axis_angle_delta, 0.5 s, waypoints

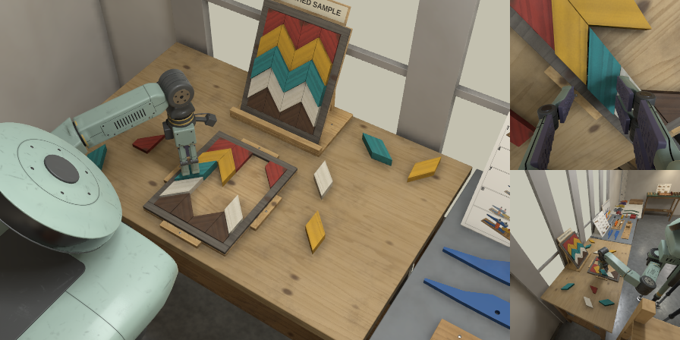R 642 193 915, 0 0 -100, -67 -75 0, 53. Base. Camera -202 -659 2177, 54 40 -74, 57 -82 -3

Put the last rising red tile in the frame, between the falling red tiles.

position: 1.1 14.0 -0.4; rotation: 0.01 0.00 1.00 32.8; gripper: 6.8
base: 0.0 0.0 0.0
